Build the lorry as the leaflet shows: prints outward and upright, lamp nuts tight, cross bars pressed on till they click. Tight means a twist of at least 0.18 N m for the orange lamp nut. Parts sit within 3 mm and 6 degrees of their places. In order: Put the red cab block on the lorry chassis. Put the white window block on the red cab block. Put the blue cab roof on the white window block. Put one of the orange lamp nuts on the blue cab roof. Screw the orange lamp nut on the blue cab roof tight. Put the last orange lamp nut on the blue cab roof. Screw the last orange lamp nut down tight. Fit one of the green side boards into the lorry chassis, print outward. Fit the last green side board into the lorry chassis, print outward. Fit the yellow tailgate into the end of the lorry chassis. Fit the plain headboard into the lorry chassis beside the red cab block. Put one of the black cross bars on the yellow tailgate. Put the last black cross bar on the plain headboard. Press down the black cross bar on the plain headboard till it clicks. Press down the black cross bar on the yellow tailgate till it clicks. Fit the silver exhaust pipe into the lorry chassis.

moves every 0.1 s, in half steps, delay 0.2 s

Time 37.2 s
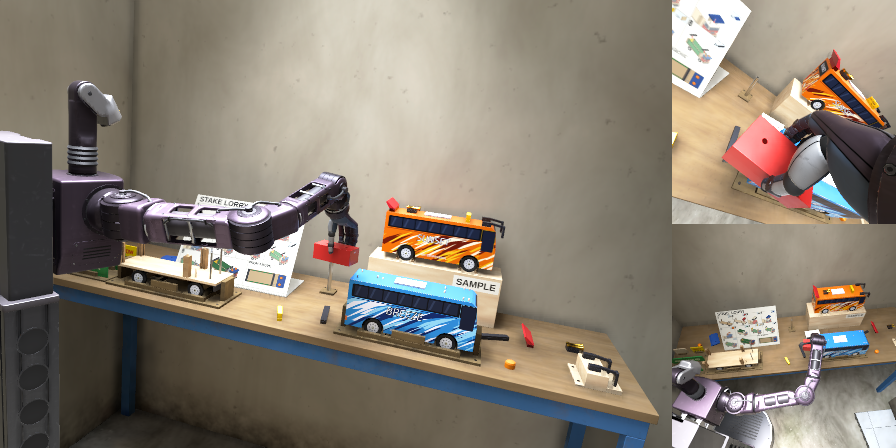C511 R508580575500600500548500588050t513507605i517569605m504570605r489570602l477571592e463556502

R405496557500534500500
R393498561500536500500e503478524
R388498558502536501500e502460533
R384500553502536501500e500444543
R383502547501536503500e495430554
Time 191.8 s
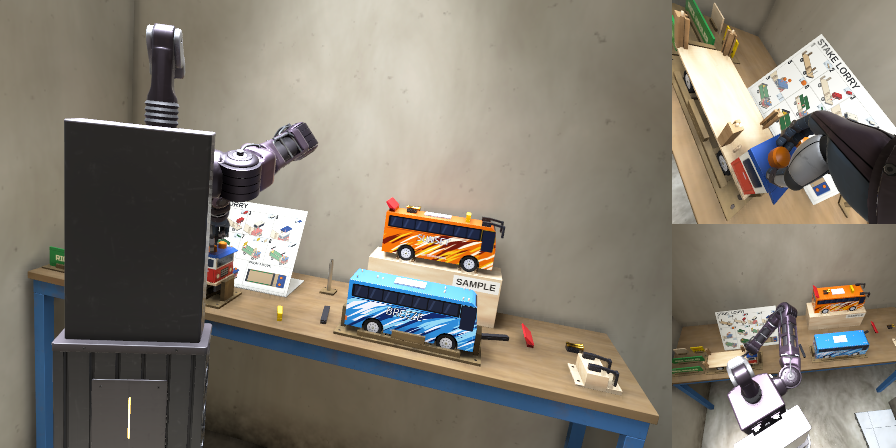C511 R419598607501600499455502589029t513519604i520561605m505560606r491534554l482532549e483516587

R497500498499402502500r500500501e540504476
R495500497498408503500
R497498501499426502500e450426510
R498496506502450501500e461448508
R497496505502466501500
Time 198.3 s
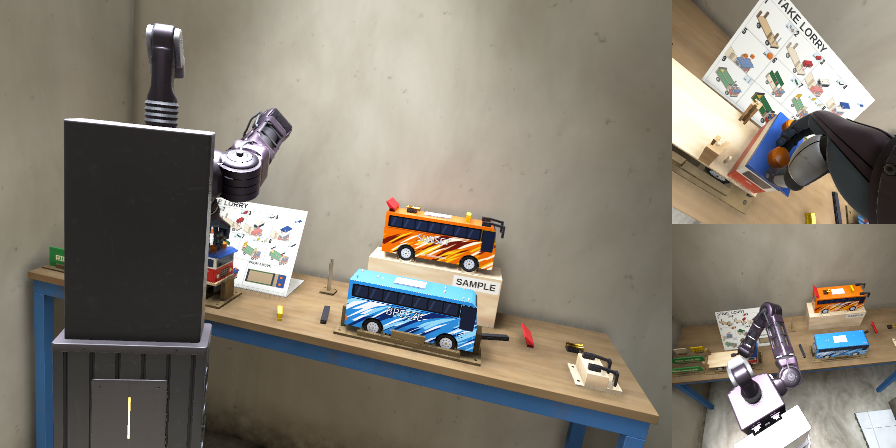C511 R418598606501600498501502600030t513518604i520560605m506560605r491535553l482533548e464508591

R500500500502394501500l500500501e631566462
R500500500502394501500r500500501e604548458
R500500500499396502500l501500501e575526463
R498500499498406503500
R497498498498414503500r500499501e467428502
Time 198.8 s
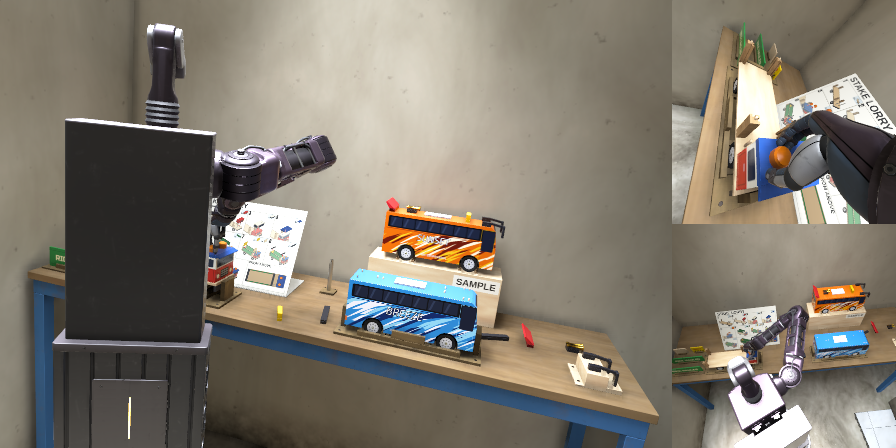C511 R419599606502600499422502562030t513518604i520560605m506560605r491534555l482533550e493520582

R498496503501436503500e450428510
R498496506502458501500e475466505
R499498502502468501500
R499500497500468500500
R499500497500468500500
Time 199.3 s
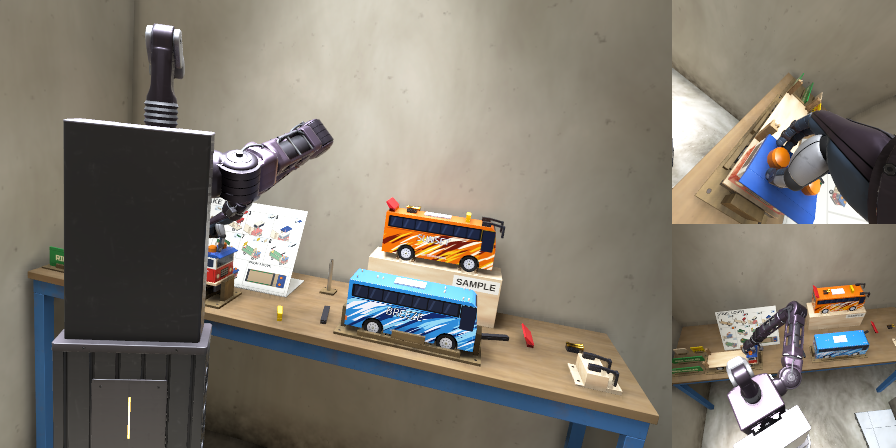C511 R418598607501600500403501524030t513518604i520560605m506561605r491533556l482533550e488512583

R498500496500468500500
R497500498500464500500
R498500499500440500500e497550508
R501498498500412500500
R498498499501394503500e455544528
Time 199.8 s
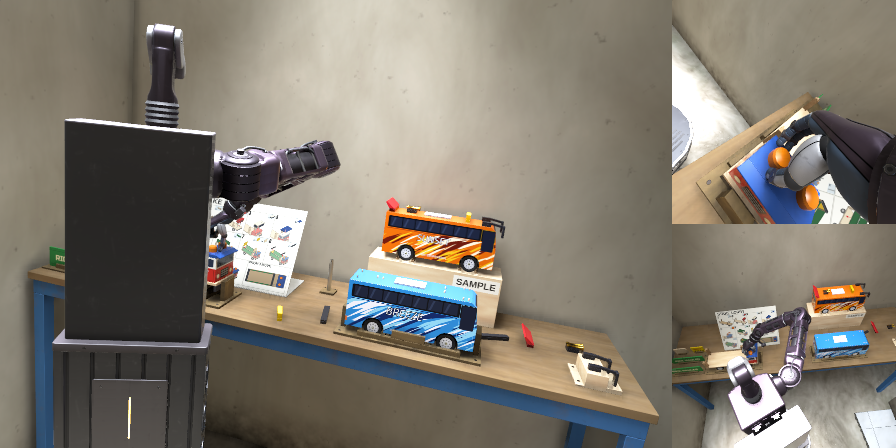C511 R419598607501600500402501481030t513518604i520560605m506561605r491533556l482533550e493525583

R498500499501392503500
R498500499502390501500e424516536
R498500499501394498500t499505500i500496500m500495500e416496533
R498498499501412498500
R498498499501436498500i500496500m500495500
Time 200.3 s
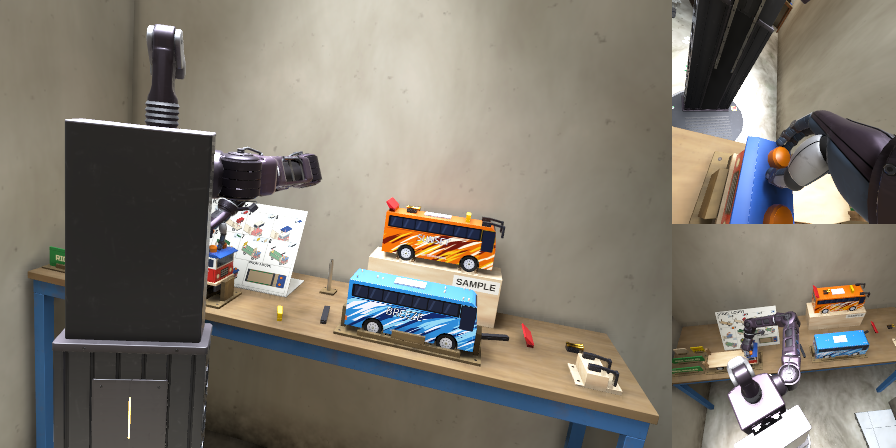C511 R419598607500600501455500411026t513520604i520559605m506558605r491533556l482533550e477532591

R501500498500466500500t500502500m500499500
Rt500504499m500499499r500500499
R501500498501498498500t501508498i500497499m499497498r500500497l500500498
hold
Rt501507498i499496499m500496499
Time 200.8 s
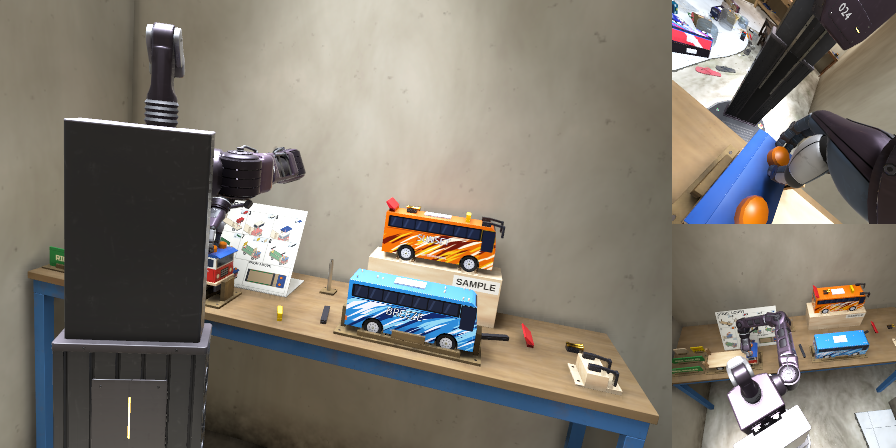C511 R419599607499600500475500403021t512523604i520557605m505556605r491533555l482533550e470530593

R499498497500510500500t501509498i499495499m500495499r500500498l501500498
R499498497500528500500t501507498i499496499m500496499r500500498
R501500496500554500500t501508498m500495499r500500498l501500498
R501500496501578498500t501507498m500496498r500500498l500500498
R501498496500592500500t502508498r500500498
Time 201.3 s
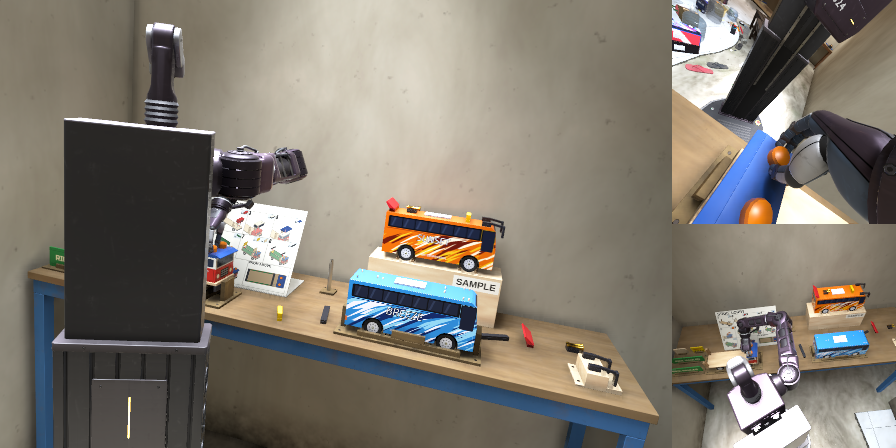C511 R419599607500600501458500409020t512523604i519556605m505556605r492533551l483533547e474531592

R498498496500598500500
R498498496500600500500t503510498i500495499m500494499r500501498l500501498e561468469
R498500496500600500500
R498500496500594500500e538462475
R498500496500582500500
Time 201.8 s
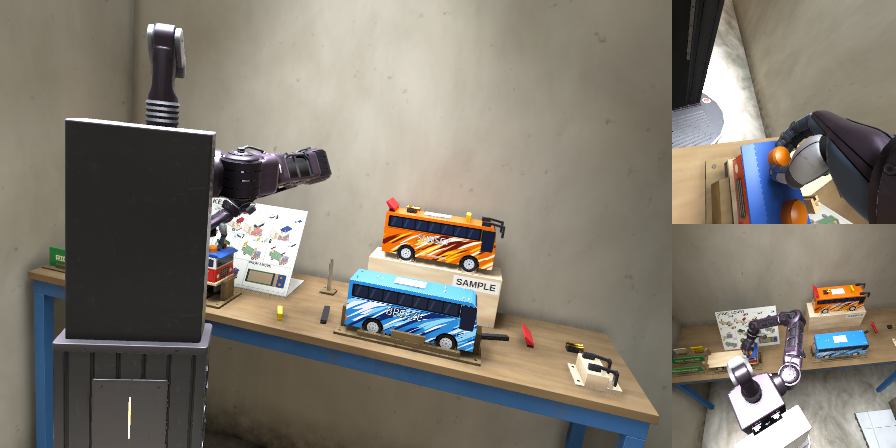C511 R419599607501600500405501469020t511524604i520556605m505556605r492534549l482534544e490526585

R498500496501574498500r500501499l500501499
R498500499501562498500e462418504
R499500494500548500500e473444501
R497500493499538502500t503508498i499496499m500496498r500501499e505496496
R499500494499536502500t503510497m500495498
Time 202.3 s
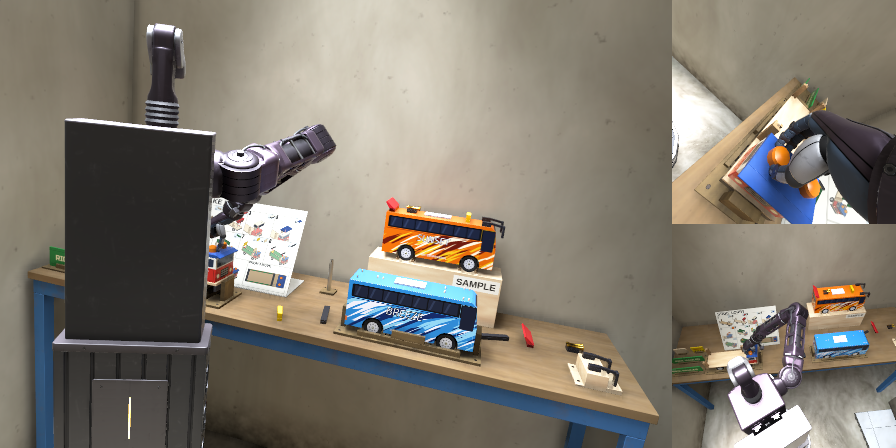C511 R419599607502600500404501528019t512523604i520556605m505555605r492535547l482535543e487511583

R498500499500538500500
R498500499500542500500
R497500498501562498500
R498500499501586498500
R498498499501598498500
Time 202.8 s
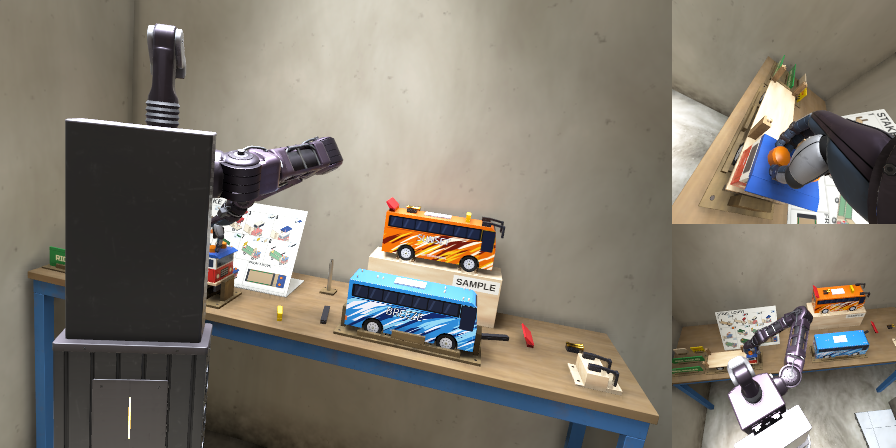C511 R419599606501600499426501567019t511524604i520556605m505555605r492536547l482535543e495523581

R498498499500600500500e458534527
R497500498500600500500e429502539
R497500498501600498500e400466547
R497500498499600497500e370424544
R498498499499602497500e355404531
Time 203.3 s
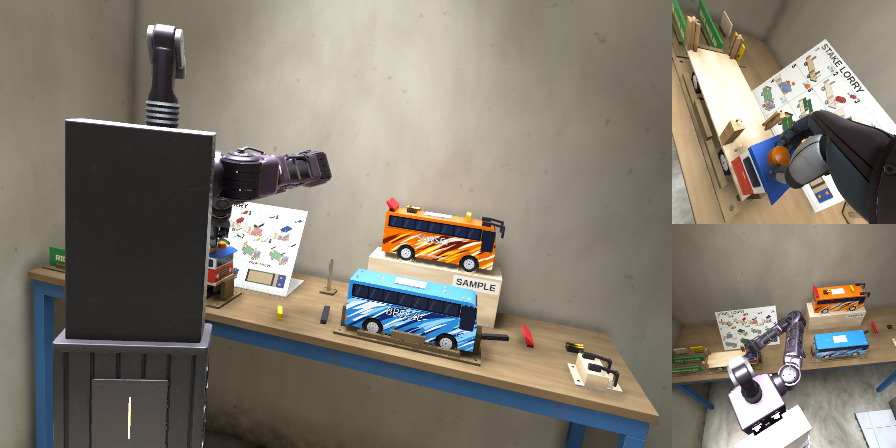C511 R418599607499600499493501600019t512524604i520556605m505555605r492536547l482535543e483528588

R502498501501602496500e361416514
R503498499501602496500e384442502
R503498499499602497500e404466497
R502498501499596497500t502508498i499497499m500497499e422480494
R500498500499578497500t501502500i500499500m500499500e446492495
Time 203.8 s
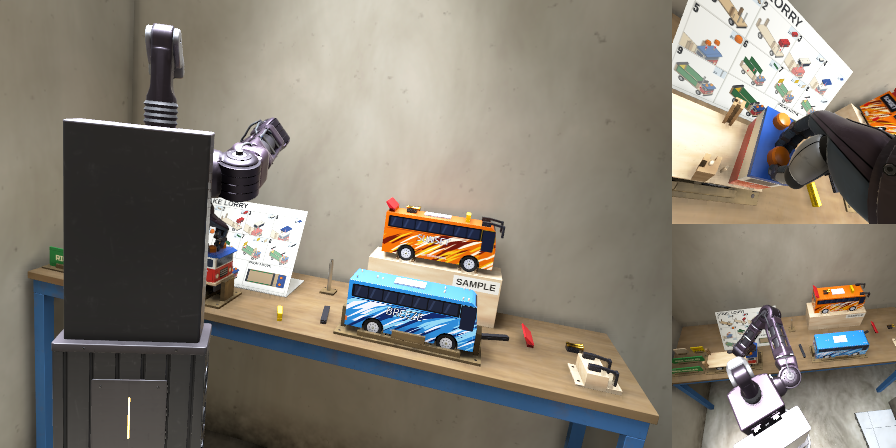C511 R418599607499600499572501570020t512523604i520556605m505555605r492536547l482535543e452511592

R498498499499558497500t500499500i500502500m500501500e466496497
R498498499500534500500t501497500i500504500m500504500e478498497
R498500499500510500500t501498500
R499500497498480499500i500502500e496486495
R499498497498452499500
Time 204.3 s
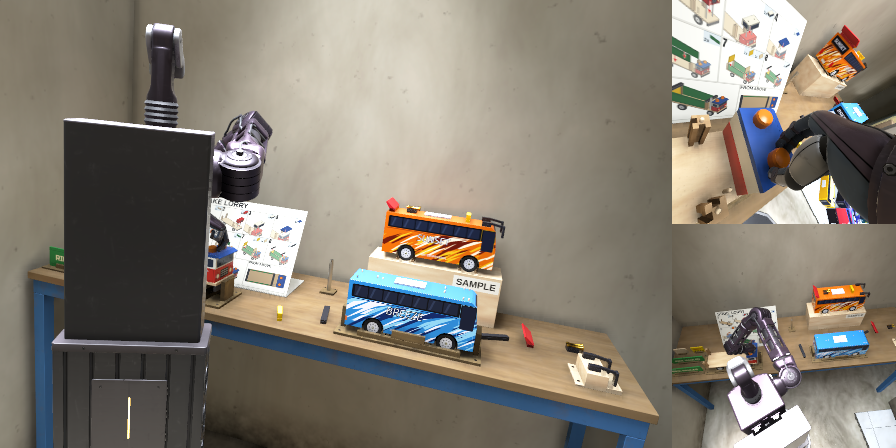C511 R418599607499600500594501534026t512519604i520559605m505558605r492536547l482535543e444509592

R498498496500424500500
R499500494500404500500e542486499
R501500496500394500500m500501500r500499502l500500501e568498502
R499500497499394502500t500499500i500501500r500499505l501498505e588504501
R497500498499392502500m500501500r500499504e614526498
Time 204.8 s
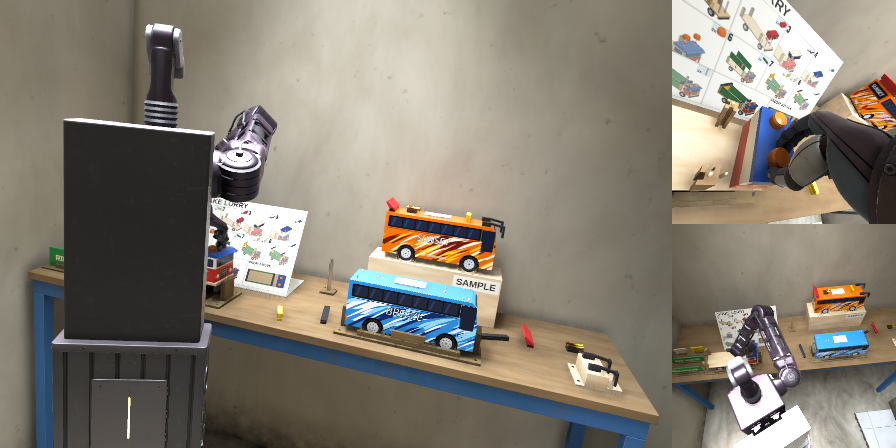C511 R419599607500600499553501585027t512519604i520559605m505559605r492535547l482535543e451505591

R496498495499392502500m500501500l500499502e638550490
R498498496501394503500r500500502l500499502e651566478
R500498500501394503500e641566464
R500500500502394501500l500500501e618552458
R500500500502394501500r500500502l500500502e586536461
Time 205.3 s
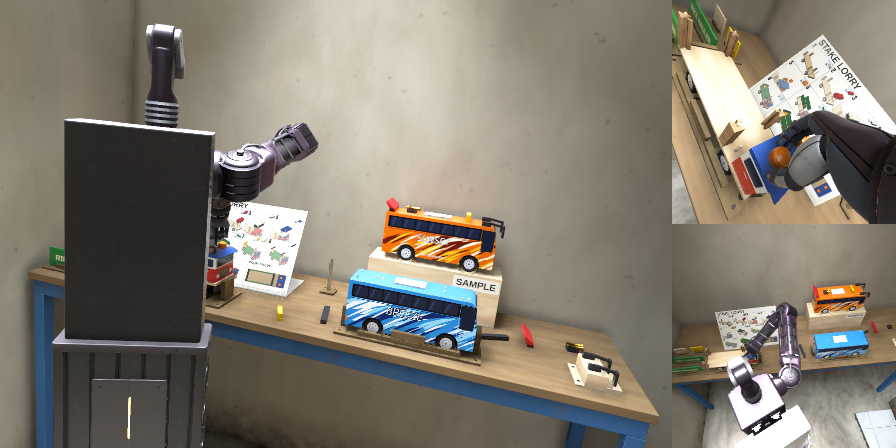C511 R418599606501600498464502593029t512518604i520560605m505560605r492534552l482532548e483516587

R498500499499400502500e543500475
R497500498498406503500
R497498501499424502500r500500502e450422510
R498496506502450501500i500501501e464452507
R498498503502466501500e502508501
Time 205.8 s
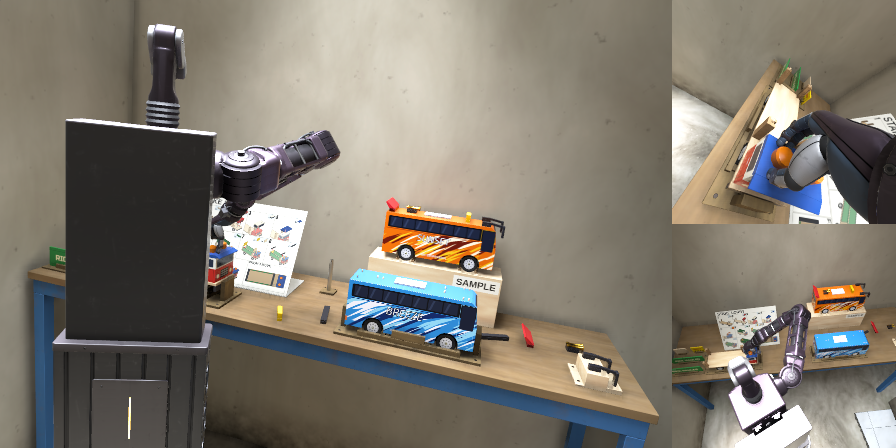C511 R419599606501600498407502536029t512518604i520560605m505561605r492534554l482532550e488511583

R498498499502468501500
R501498496500468500500
R499498497500468500500
R497500498500466500500
R497500498500444500500
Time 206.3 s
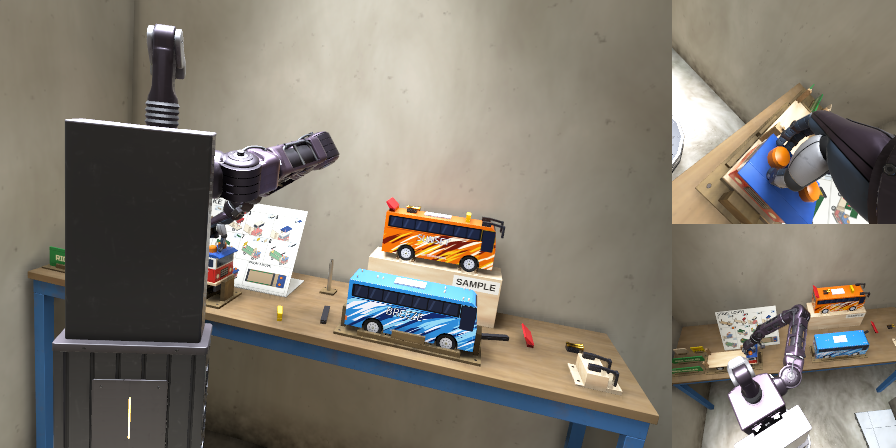C511 R419598607501600500400501509030t512518604i520561606m505560605r492534556l482532550e492519582

R499500497500416500500
R501500498499396502500e458550527
R498500499499390502500
R496498499502392501500e423512538
R498498499502392501500t500503500i500495499m500497500e416498536
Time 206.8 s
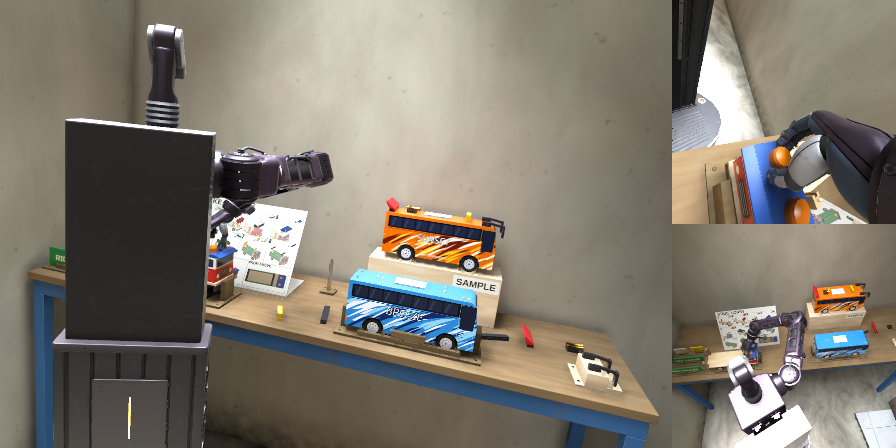C511 R419599607501600500418500442030t512518604i520561606m505560605r492534556l482532550e486531587

R498498499500408500500t500504500i500494499m500496500
R499500497500430500500i500494500m500496500
R501500498501460498500t500504500m500496500
Rt500502500i500501500m500499500e472468506
Rt501506499i500498499m500498499r500500498l501501499
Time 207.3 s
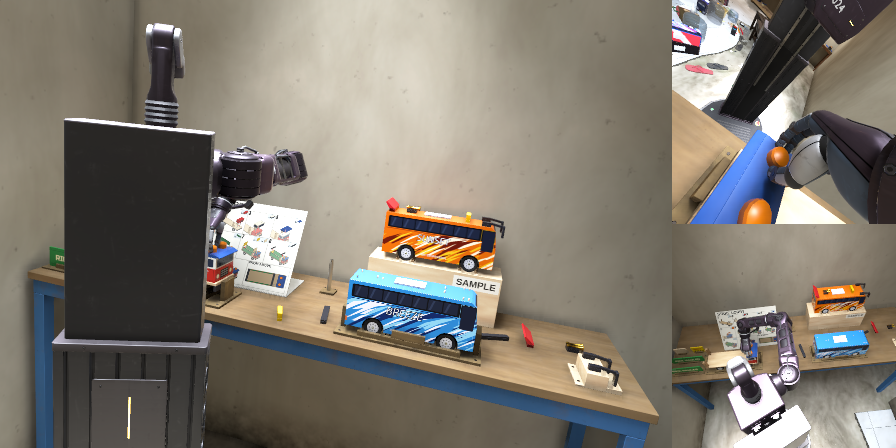C511 R419599607500600500474500403022t512521604i520556606m505556605r492534556l482532550e470531593

Rt501510497i499495498m500496498l501500498
Rt501508498r500500497
Rt501508498i499494499m500495499l500500498
Rt501509498i499493499m500494499r500500498l500500498
Rm500494498r500500498
R499498497500514500500t501510498r500500498l501501498
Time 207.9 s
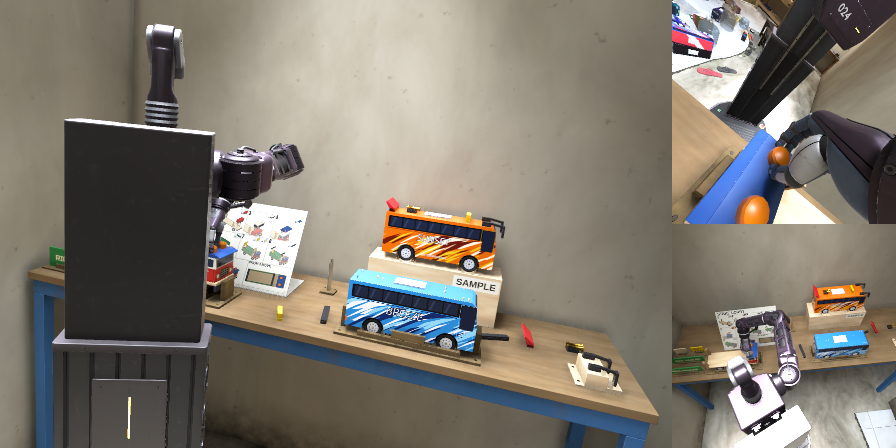C511 R419599607500600500476500403020t512523604i520556605m505556605r492534552l482533547e468528593

R499500497500534500500r500500498
R499500497500562500500e547494488
R499500497501584498500r500500498l500500498
R499498497501596498500e579496471
R499498497500598500500
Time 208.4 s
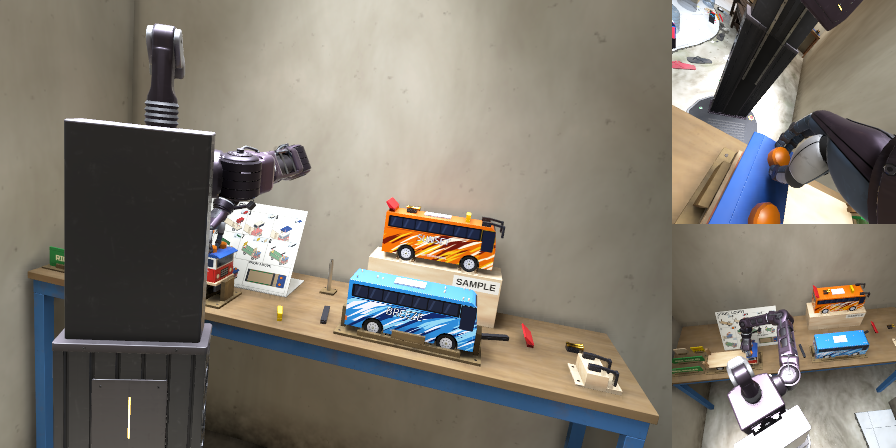C511 R419599607501600500435501424020t511523604i520555605m505556605r492534550l483534544e477527591

R499500497500600500500t503510497r499501498l500501499e574498465
R499500497500598500500
R499500497502590501500
R497500498502578501500e514454485
R496500499501570498500
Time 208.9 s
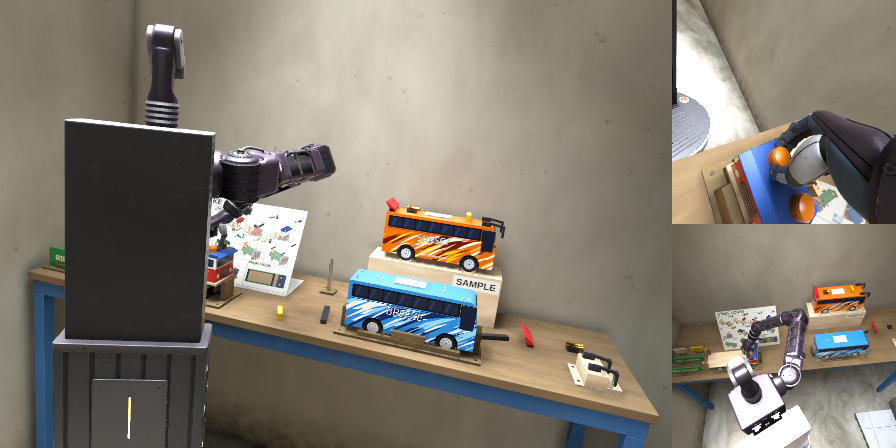C511 R419599607501600500400501496020t511523604i520555606m505556605r491535547l482535543e492523583

R498500499500556500500e462422504
R499498497500542500500
R499500494498534499500e505496496
R498500496500532500500
R499500497500534500500t504511498m500495499r500501499l500501500
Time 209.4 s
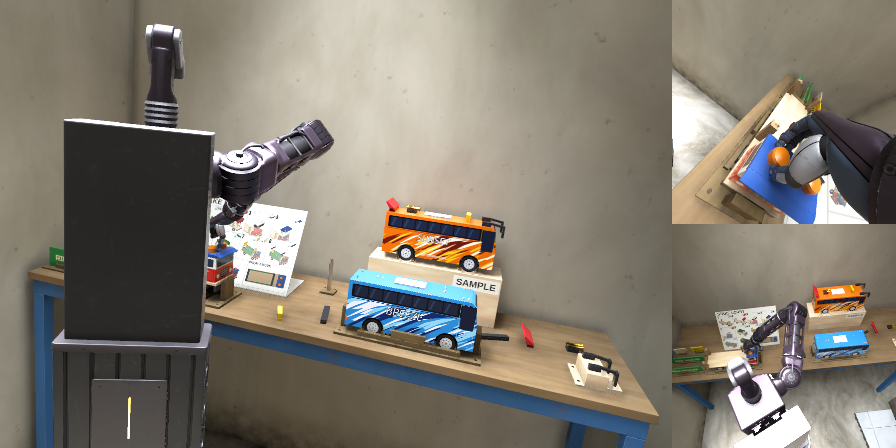C511 R419599606501600499406501534020t511523604i520555605m505556605r491535547l482535543e488511583

R501500498500536500500e533546490
R499500497501554498500
R497500498501578498500e512562500
R498500499501596498500
R498500499500602500500e466538526
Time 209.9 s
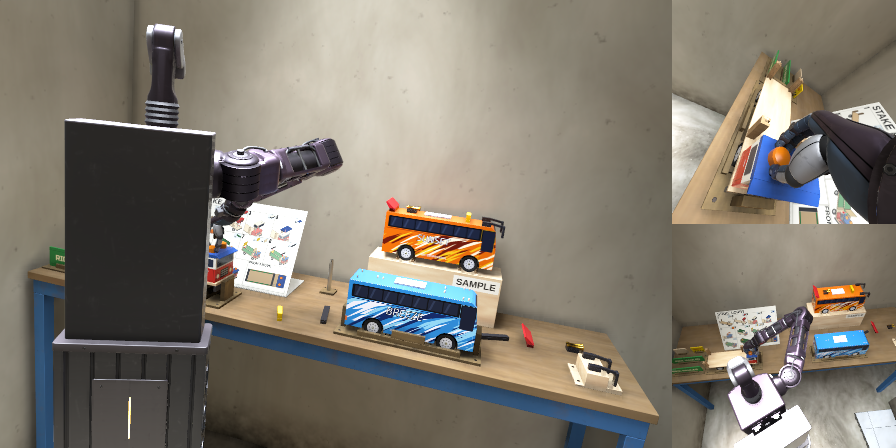C511 R419599606501600499427501569020t512524604i520556606m505556605r491536547l482536543e495524581

R498500499500602500500
R498500499501600498500
R497500498499600497500
R498500499499602497500e348386541
R502498501501602496500e344382522
